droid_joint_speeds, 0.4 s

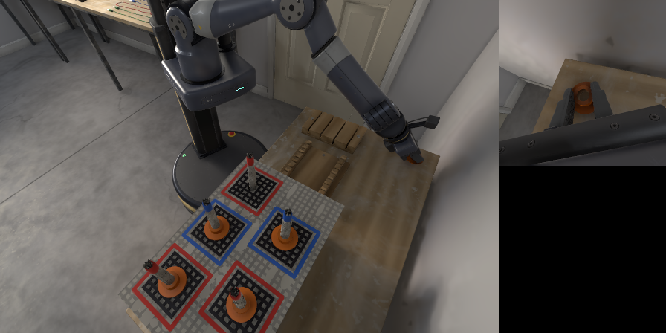R joints -28 80 47 -116 -22 -82, 682 420 35, 40 60 -69, 82 -57 -1, 27. Torso joints 473. Base. Camera 850 -227 609, -56 27 -79, 50 86 -6

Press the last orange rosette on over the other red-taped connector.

[-0.01, -0.68, 0.94, 0.56, 0.92, 0.23, 1.00, 0.000, 0.000, 0.000, 0.000]
